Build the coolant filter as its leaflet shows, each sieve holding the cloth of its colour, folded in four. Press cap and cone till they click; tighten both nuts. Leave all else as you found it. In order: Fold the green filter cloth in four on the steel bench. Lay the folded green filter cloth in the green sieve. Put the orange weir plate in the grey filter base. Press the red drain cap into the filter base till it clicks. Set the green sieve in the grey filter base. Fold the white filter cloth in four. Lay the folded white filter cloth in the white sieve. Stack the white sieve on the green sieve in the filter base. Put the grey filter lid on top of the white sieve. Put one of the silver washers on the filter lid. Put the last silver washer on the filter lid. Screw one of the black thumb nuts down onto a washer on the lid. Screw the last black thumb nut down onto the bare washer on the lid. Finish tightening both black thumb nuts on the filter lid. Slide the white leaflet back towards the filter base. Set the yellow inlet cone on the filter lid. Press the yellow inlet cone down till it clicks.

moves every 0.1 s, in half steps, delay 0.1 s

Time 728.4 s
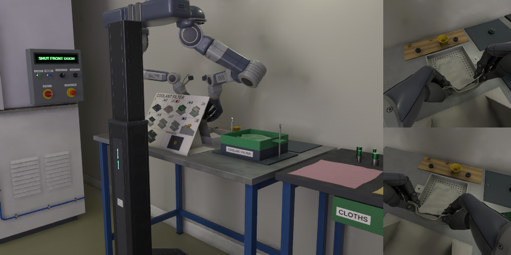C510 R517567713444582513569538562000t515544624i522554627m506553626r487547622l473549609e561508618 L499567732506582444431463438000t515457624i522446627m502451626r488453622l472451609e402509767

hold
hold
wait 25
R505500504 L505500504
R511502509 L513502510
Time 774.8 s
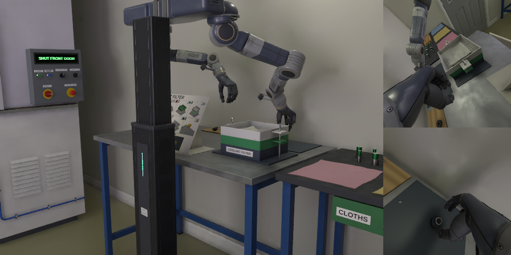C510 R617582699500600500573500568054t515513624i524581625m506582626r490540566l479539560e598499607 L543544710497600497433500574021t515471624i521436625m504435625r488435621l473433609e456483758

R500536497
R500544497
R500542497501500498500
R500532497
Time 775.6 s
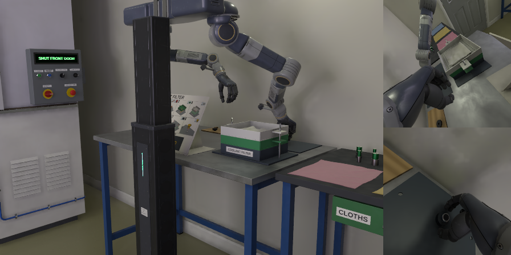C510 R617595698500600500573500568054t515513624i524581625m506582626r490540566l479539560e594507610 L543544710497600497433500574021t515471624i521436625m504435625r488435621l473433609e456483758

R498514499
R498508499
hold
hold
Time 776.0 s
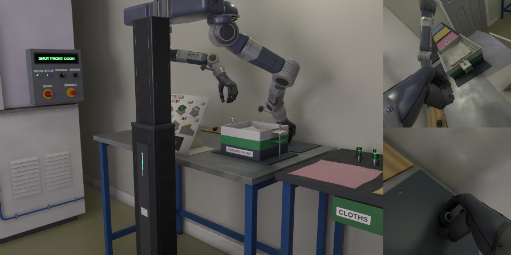C510 R617597698500600500573500568054t515513624i524581625m506582626r490540566l479539560e593508611 L543544710497600497433500574021t515471624i521436625m504435625r488435621l473433609e456483758

hold
hold
R500498497
hold
R500498497
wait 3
Rt500506500i500495500m500495500
hold
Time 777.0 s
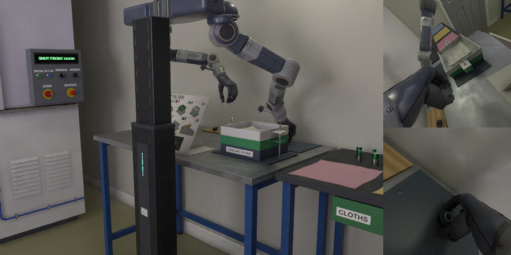C510 R617597698500600500573500568052t515513624i524580625m506581626r490540566l479539560e593508611 L543544710497600497433500574021t515471624i521436625m504435625r488435621l473433609e456483758

Ri500495500m500494500
Rt500504500i500495500m500494500
Rt500503500i500495500m500494500
Rt500503500i500495500m500494500
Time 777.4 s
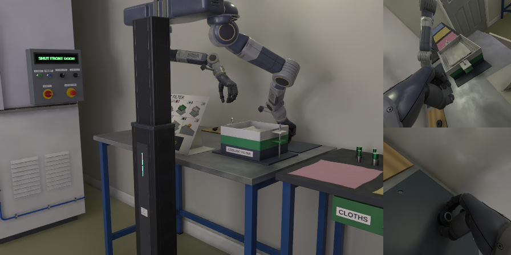C510 R617597698500600500573500568040t515519624i524574625m506574626r490540566l479539560e593508611 L543544710497600497433500574021t515471624i521436625m504435625r488435621l473433609e456483758

Rt500503500i500495500m500494500
Rt500504500i500499500m500499499
Ri500497500m500497499l500500499
Rt501516497i499492498m500492497r500500497l500500498 L497498498
Rt502526492i498486496m499485495l501500497
Rt503530490i498484495m499484494r500500497
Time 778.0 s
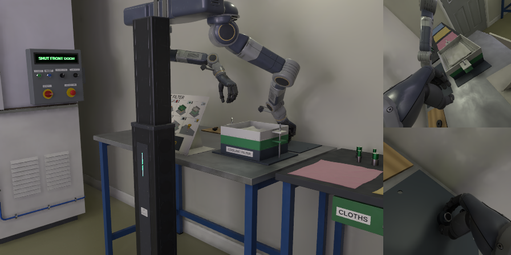C510 R617597698500600500573500568034t515522624i524571626m506571626r490540566l478539559e593508611 L543544710497600497433500574021t515471624i521436625m504435625r488435621l473433609e456483758

Rt503530490i498483496m499483494r500500497l501501497
Rr500500497
Rr500500497l500500498
Rr500500497l500500498
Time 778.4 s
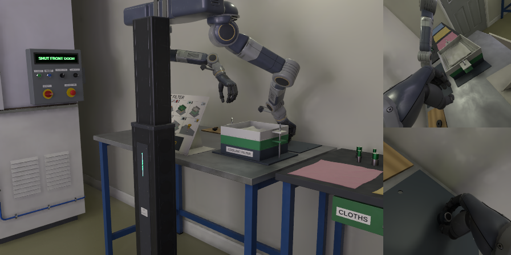C510 R617597698500600500573500568031t515523624i524570626m505569625r490540562l479540556e593508611 L543544710497600497433500574021t515471624i521436625m504435625r488435621l473433609e456483758

hold
Rt504530490r500501497l500501498
R498494499
R498490499l500501498
R500486497
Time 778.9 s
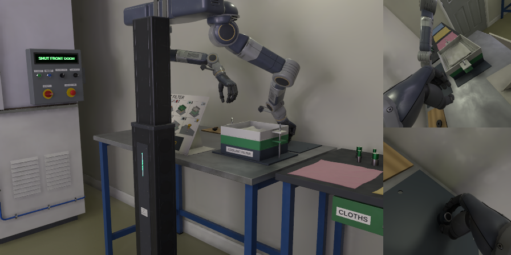C510 R617597698500600500573500568031t515523624i524570626m505569626r490541558l478541553e593508610 L543544710497600497433500574021t515471624i521436625m504435625r488435621l473433609e456483758

R500484497i498484495r500501499
R497486498
R496480499
R497472500t502531489m500485494r499501499l500501499
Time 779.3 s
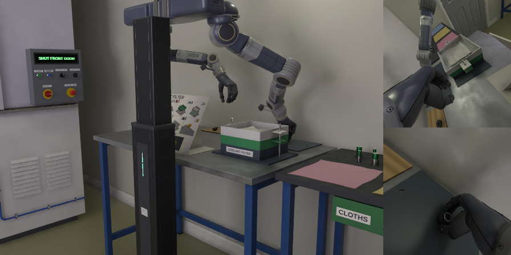C510 R617595698500600500573500568031t516523624i524570626m505569625r490542557l478541552e594507609 L543544710497600497433500574021t515471624i521436625m504435625r488435621l473433609e456482758

R498470499
R500472497
R498472499
R498470499e510480503
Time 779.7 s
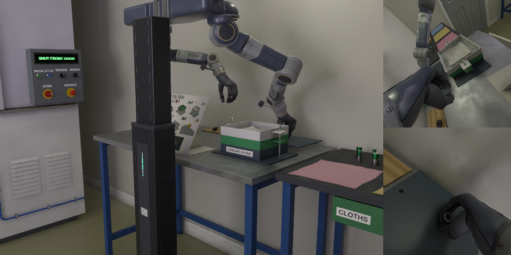C510 R617590698500600500573500568031t516523624i524570626m506569625r490542556l478542551e595505608 L543544710497600497433500574021t515471624i521436625m504435625r488435621l473433609e456482758

R497476500
R497488498
R497494498
hold
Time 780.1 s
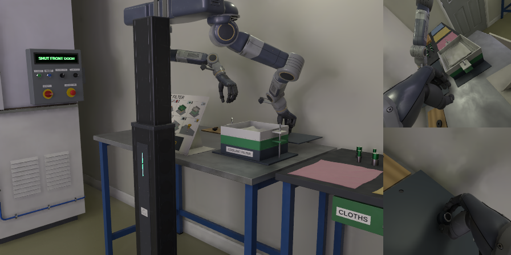C510 R617586698500600500573500568031t516523624i524570626m506569625r490542556l478542551e596502607 L543544710497600497433500574021t515471624i521436625m504435625r488435621l473433609e456482758

hold
R497476498
R495454493
R496446492500498500500
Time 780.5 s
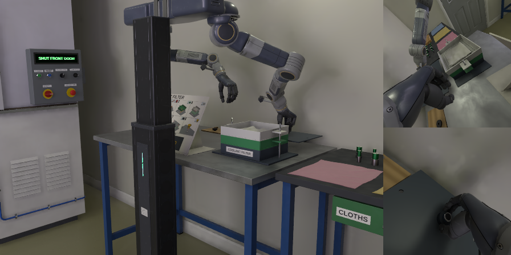C510 R617582698500600500573499568031t516523624i524570626m506569625r490542556l478542551e597500606 L543544710497600497433500574021t515471624i521436625m504435625r488435621l473433609e456482758

R493448492e515468491
R493446492499498502500e513466493
R495448493e512468491
R494448495e511468493
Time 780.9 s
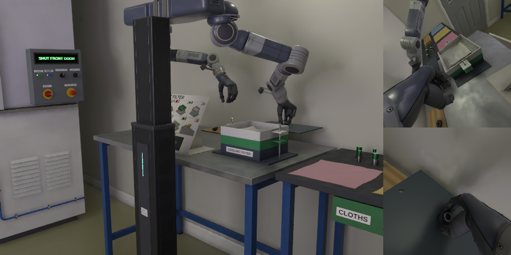C510 R616572696500600500572500569031t516523624i524570626m506569625r490542556l478542551e599495603 L543544710497600497433500574021t515471624i521436625m504435625r488435621l473433609e456482758

R493448492502498501500e509470492
R495446493
R493450489
R484458482499500502500
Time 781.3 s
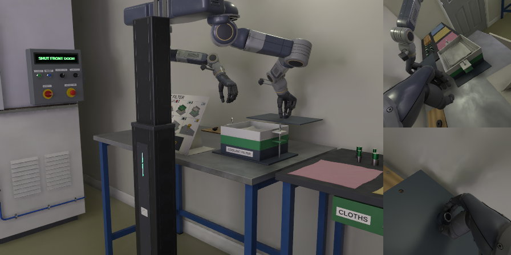C510 R615561695499600501571500570031t516523624i524570626m506569625r490542556l478542551e601489600 L543544710497600497433500574021t515471624i521436625m504435625r488435621l473433609e456482758

R475466473
R471468469e501482473
R470470467e500484474
R470470467e499482472
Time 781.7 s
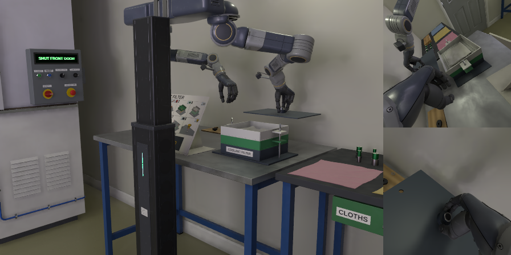C510 R610554689499600500571501570031t516523624i525570626m506569625r490542556l478542551e602485595 L543544710497600497433500574021t515471624i521436625m504435625r488435621l473433609e456482758

R469472468e498486473
R464482464t501531490i497483495r500501500e495492473
R460492461e492500471
R459496458e491502470
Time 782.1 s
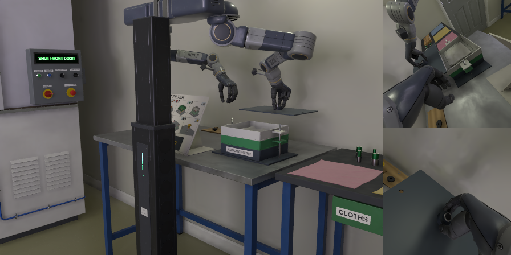C510 R603550682499600500572501570031t515523624i524570626m506569625r490543556l478542551e601482588 L543544710497600497433500574021t515471624i521436625m504435625r488435621l473433609e456483758

R458498460e491504470
R458498460e489506469
R458498460e488504470
R456498458e488502470
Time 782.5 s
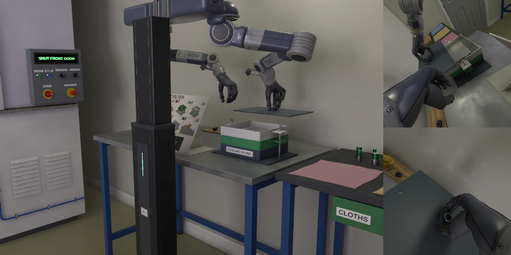C510 R595550673499600500571501570031t514523624i524569625m505569625r490543556l478542551e598484580 L543544710497600497433500574021t515471624i521436625m504435625r488435621l473433609e456483758

R456498458e487504472
R458498460e485506470
R458498460e485504470
R458498460e484502472
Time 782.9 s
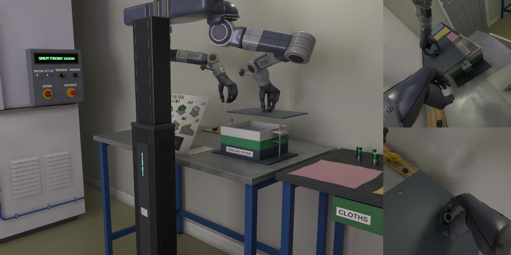C510 R586551664499600500572501570031t514523624i524569625m505569625r490543556l478542551e595485573 L543544710497600497433500574021t515471624i521436625m504435625r488435621l473433609e456483758

R458498460t503531489m501486495e484502472
R458496460e482502471
R460498461e481502472
R469502471e486502479
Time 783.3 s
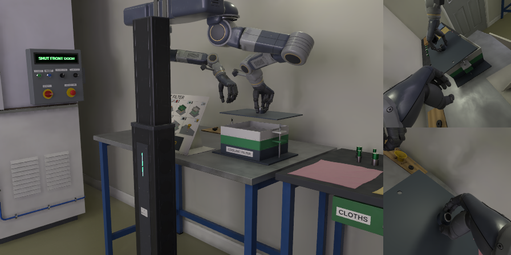C510 R577551655499600500571501570032t514523624i524569626m507569626r490543556l478542551e590486566 L543544710497600497433500574021t515471624i521436625m504435625r488435621l473433609e456483758

R479504481e490504487
R483506486e493504492
R483506486e493504492
R483506486e493504492
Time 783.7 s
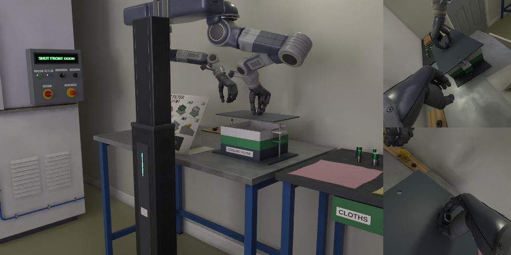C510 R572553651499600500571501570032t514523624i524570626m507569626r490543556l478542551e587487562 L543544710497600497433500574021t515471624i521436625m504435625r488435621l473433609e456483758

R484506488e493504492
R489502491e497502495
R495498496
hold
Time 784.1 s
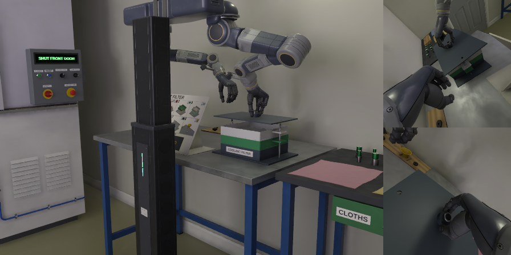C510 R570554649499600500571501570032t514523624i524570626m507569626r490543556l478542551e586488560 L543544710497600497433500574021t515471624i521436625m504435625r488435621l473433609e456482758

hold
hold
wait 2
R496498499
Rt504531489
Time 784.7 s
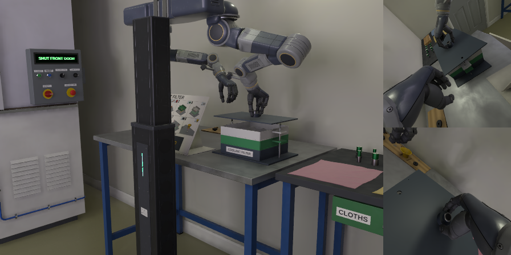C510 R570554649499600500571501570032t514523624i524570626m507569626r490543556l478542551e586488560 L543544710497600497433500574021t515471624i521436625m504435625r488435621l473433609e456483758

hold
hold
hold
R496498499501500498500
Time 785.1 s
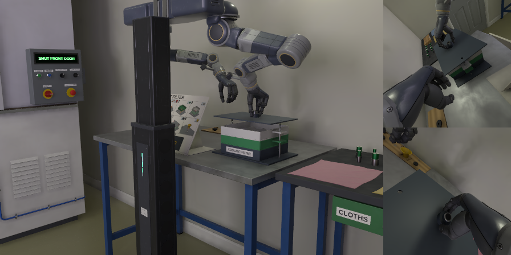C510 R570554649499600500571501570032t515523624i524570626m507569626r490543556l478542551e586488560 L543544710497600497433500574021t515471624i521436625m504435625r488435621l473433609e456483758

R496498499501502498500
R498498499
R498500499498502499500
R498502499500504497500
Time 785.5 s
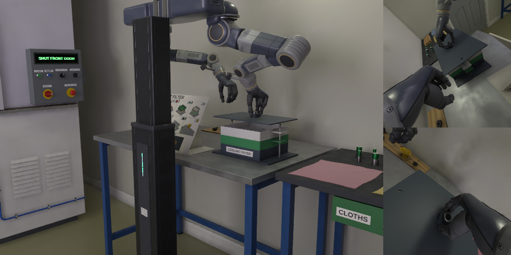C510 R570554649499600500572500569032t515523624i524570626m507569626r490543556l478542551e585489560 L543544710497600497433500574021t515471624i521436625m504435625r488435621l473433609e456483758

hold
R497500498500502500500
R497500498498502499500
hold
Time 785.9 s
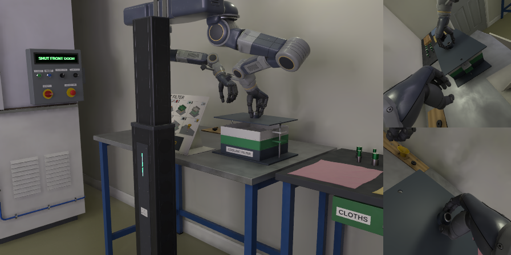C510 R570555649500600500574500568032t515523624i524570626m507569626r490543556l478542551e585492561 L543544710497600497433500574021t515471624i521436625m504435625r488435621l473433609e456483758

hold
hold
hold
hold
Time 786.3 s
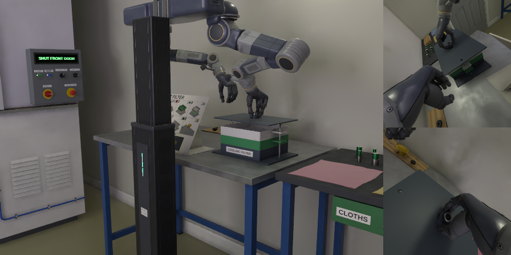C510 R570556649501600499574500567032t515523624i524570626m507569626r490543556l478542551e585492562 L543544710497600497433500574021t515471624i521436625m504435625r488435621l473433609e456483758

hold
hold
hold
hold
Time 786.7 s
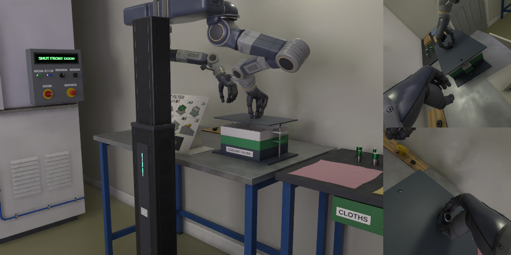C510 R570556649501600499574500567032t515523624i524570626m507569626r490543556l478542551e585492562 L543544710497600497433500574021t515471624i521436625m504435625r488435621l473433609e456483758

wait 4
R498498499
hold
R498500499t504531489
hold
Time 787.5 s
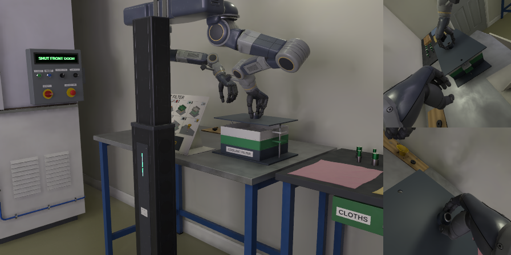C510 R570556649501600499574500567032t515523624i524570626m507569626r490543556l478542551e585492562 L543544710497600497433500574021t515471624i521436625m504435625r488435621l473433609e456483758

R497500500500498500500
hold
hold
R497498498
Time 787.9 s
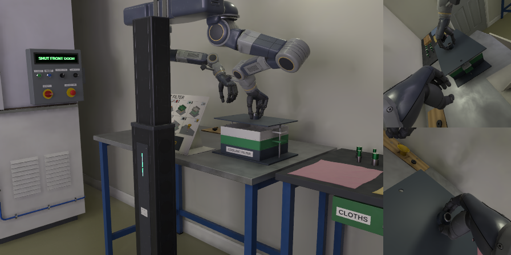C510 R570556650500600499573500568032t516523624i524570626m507569626r490543556l478542551e585492562 L543544710497600497433500574021t515471624i521436625m504435625r488435621l473433609e456483758

R497500498
R498500499
R498500499
R498502499
R498504499
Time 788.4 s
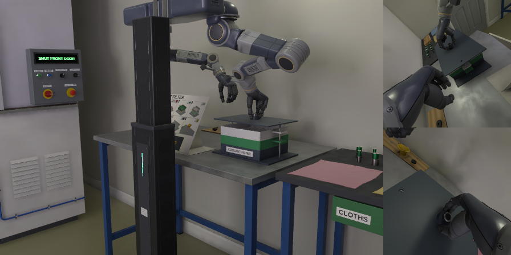C510 R570557649501600499573500568032t516523624i524570626m507569626r490543556l478542551e585492561 L543544710497600497433500574021t515471624i521436625m504435625r488435621l473433609e456483758

R498506499
R498510499
R498514499
R498516499
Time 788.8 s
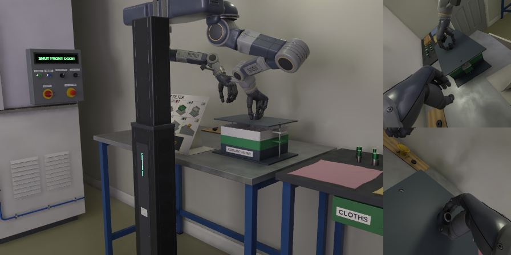C510 R570557649501600500573499568032t516522624i524569625m507569625r490543556l478542551e585492561 L542544710497600497433500574021t515471624i521436625m504435625r488435621l473433609e456483758

hold
Rt502531490i498485496m499485494
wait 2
R497512498
R497508498
R497504498
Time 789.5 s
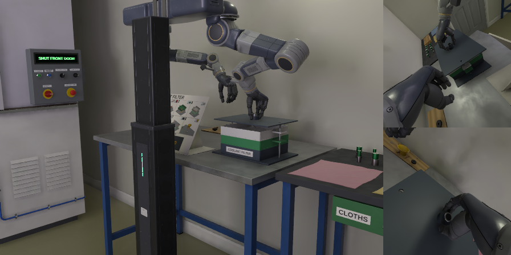C510 R570557650501600500573499568031t516522624i524569625m506568625r490543556l478542551e585492561 L542544710497600497433500574021t515471624i521436625m504435625r488435621l473433609e457483758

R497502498
R497502498500498500500
hold
R497502498500498500500
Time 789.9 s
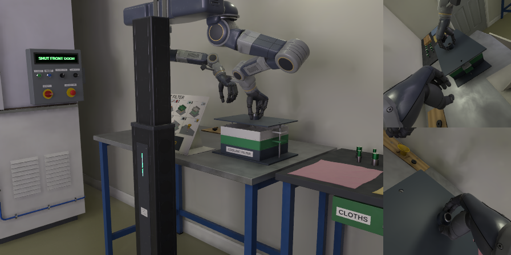C510 R570557650501600500573500568031t516522624i524569625m506568625r490543556l478542551e585492561 L543544710497600497433500574021t515471624i521436625m504435625r488435621l473433609e456483758

hold
R497502498500498500500
R497502498500496500500
hold
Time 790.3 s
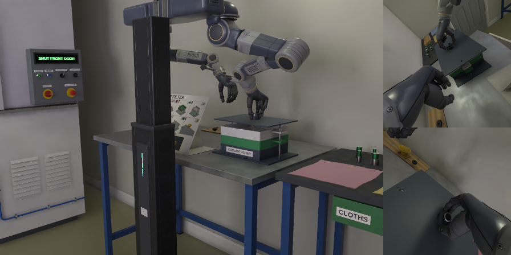C510 R570557649501600500572499569031t516522624i524569625m506568625r490543556l478542551e585491561 L543544710497600497433500574021t515471624i521436625m504435625r488435621l473433609e456483758

hold
hold
R497500498500498500500
hold
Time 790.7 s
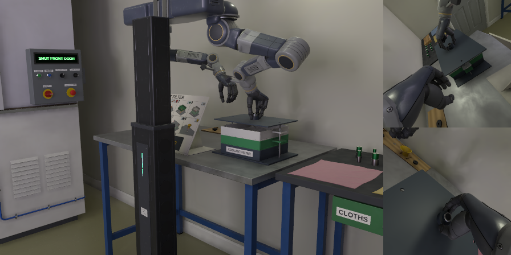C510 R570557649501600500571499570031t517522624i524569625m506568625r490543556l478542551e585491561 L543544710497600497433500574021t515471624i521436625m504435625r488435621l473433609e456483758

R497500498500498500500
R498498499500496500500
hold
R498500499500498500500
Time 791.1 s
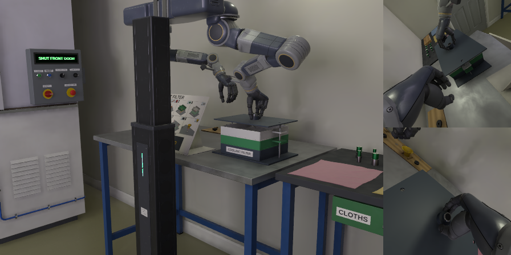C510 R570557649500600500570500572031t517522624i524569625m506568625r490543556l478542551e585490560 L543544710497600497433500574021t515471624i521436625m504435625r488435621l473433609e456483758

R498500499500496500500
Rt500531490
hold
R497500500500498500500
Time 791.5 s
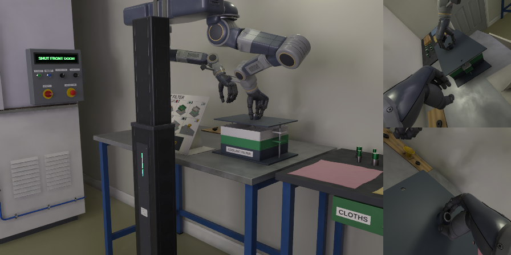C510 R570557649500600500569500573031t517522624i524569625m506568625r490543556l478542551e585489560 L543544710497600497433500574021t515471624i521436625m504435625r488435621l473433609e456483758

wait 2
R498498499500498500500
Rt498531490
R498500499498496499500
hold
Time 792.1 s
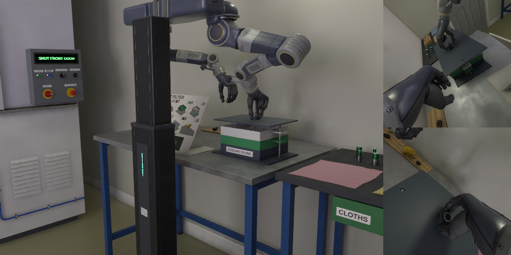C510 R571557649500600500568500573031t517522624i524569625m506568625r490543556l478542551e585488560 L543544710497600497433500574021t515471624i521436625m504435625r488435621l473433609e456483758

hold
R497496498501498498500
hold
R497496498500498500500
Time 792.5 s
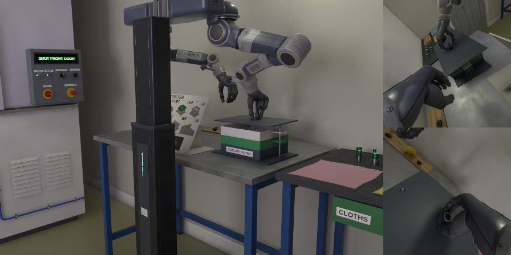C510 R571557649501600500567500574031t517522624i524570626m506568625r490543556l478542551e586488560 L543544710497600497433500574021t515471624i521436625m504435625r488435621l473433609e456483758

hold
R497498500500498500500
hold
R497500498
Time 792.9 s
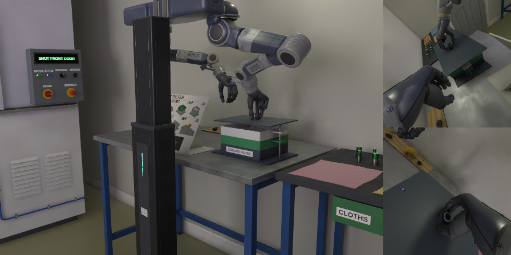C510 R571557649501600500567500575031t517523624i524570626m506568625r490543556l478542551e586488560 L543544710497600497433500574021t515471624i521436625m504435625r488435621l473433609e456483758

R497500498
R497500498e505494504
Re505494504
hold
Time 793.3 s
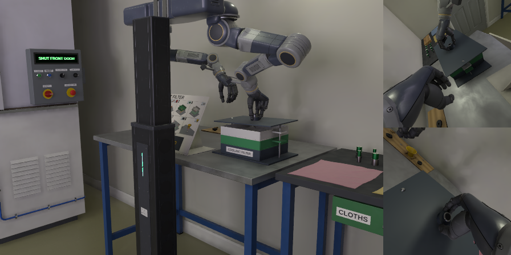C510 R571558649501600500566500575031t517523624i524570626m506568625r490543556l478542551e586488560 L543544710497600497433500574021t515471624i521436625m504435625r488435621l473433609e456483758

hold
R497498498500500500500
R497498498500502500500t497530490i498484495
hold
R497498498500502500500
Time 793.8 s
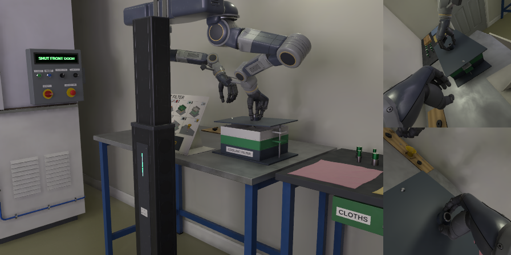C510 R571558649501600500567500574031t517523624i524570626m506568625r490543556l478542551e586488560 L543544710497600497433500574021t515471624i521436625m504435625r488435621l473433609e456483758

hold
R498496499500502500500
R498496499500502500500
R498496499500502500500
